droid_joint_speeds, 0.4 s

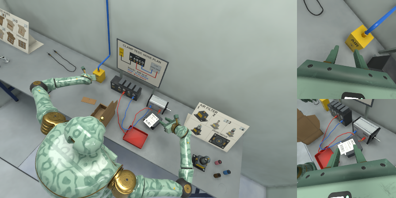R joints 76 61 -67 97 -85 64 -61, 541 -214 1099, 30 72 -62, 93 -37 2, 42. L joints 63 74 -70 104 59 -82 -66, 529 514 998, 53 45 -72, 73 -68 12, 48. Torso joints 368. Base. Camera 2 -248 2064, 53 19 -83, 56 -81 17

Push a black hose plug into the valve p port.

[-0.01, 0.00, 0.00, -0.01, 0.00, 0.00, -0.01, 0.62, 0.07, 0.04, -0.12, -0.19, 0.08, -0.41, 0.42, 0.57, 0.002, 0.000, 0.000, 0.000]
